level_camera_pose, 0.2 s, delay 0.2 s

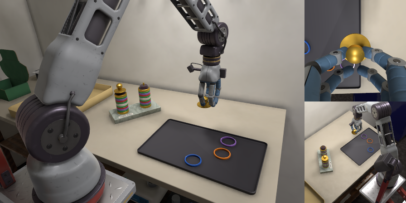R 192 380 747, 0 100 0, 54 0 84, 17, tips 19 -17 147, 18 16 146, -18 11 145, -18 -10 145. Base. Camera 524, -3 44 90, 100 7 0
R548595437500600500554500584017t500500500i500500500m500500500r500500500 B500500500

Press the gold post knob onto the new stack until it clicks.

R529590454500600500554501584003t500504499i500493498
